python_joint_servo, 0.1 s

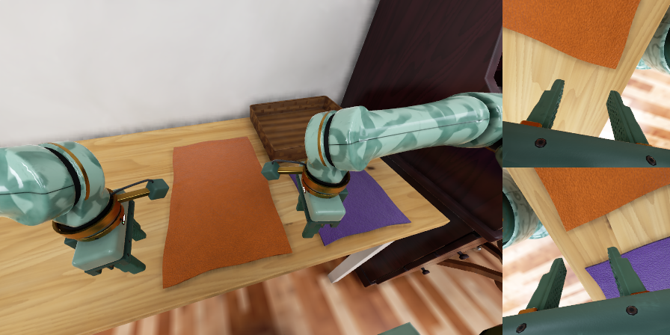R joints 108 51 -91 141 128 -109 48, 360 -178 886, 0 0 -100, 97 -23 0, 51. L joints 120 45 -104 136 124 -96 35, 381 158 883, 1 0 -100, -99 -12 -1, 52. Torso joints 205. Base. Head -14 46. Camera 206 -20 1238, 68 -17 -72, -25 -97 0
right.servo_j([1.887, 0.892, -1.581, 2.453, 2.235, -1.896, 0.830])
right.gripper.move(0.051)
left.servo_j([2.093, 0.778, -1.818, 2.365, 2.165, -1.678, 0.610])
left.gripper.move(0.052)
torso.move(0.205)
base.move(0.000, 0.000, 0.000)
head.move(-0.250, 0.799)

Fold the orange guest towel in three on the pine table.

right.servo_j([1.821, 0.757, -1.589, 2.431, 2.151, -1.877, 0.785])
right.gripper.move(0.048)
left.servo_j([2.035, 0.666, -1.815, 2.387, 2.088, -1.638, 0.638])
left.gripper.move(0.048)
head.move(-0.248, 0.799)
